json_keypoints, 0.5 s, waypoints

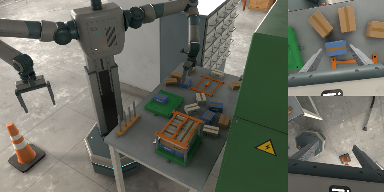R 382 -465 283, 0 0 -100, 0 -100 0, 128. L 259 539 67, -13 -8 -99, -52 85 0, 99. Base. Camera 1507 -358 1070, -73 32 -61, 43 90 -4
{"right": {"points": [381.8, -464.9, 403.1, 381.5, -390.7, 283.2, 381.6, -538.7, 283.0]}, "left": {"points": [274.8, 548.4, 185.8, 228.5, 589.1, 67.0, 290.4, 487.9, 67.4]}, "base": [0.0, 0.0, 0.000]}

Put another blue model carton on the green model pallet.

{"right": {"points": [382.0, -464.7, 403.0, 381.8, -390.5, 283.2, 381.9, -538.5, 282.9]}, "left": {"points": [274.6, 548.6, 147.1, 227.6, 588.8, 28.5, 290.2, 488.1, 28.7]}, "base": [0.0, 0.1, 0.000]}
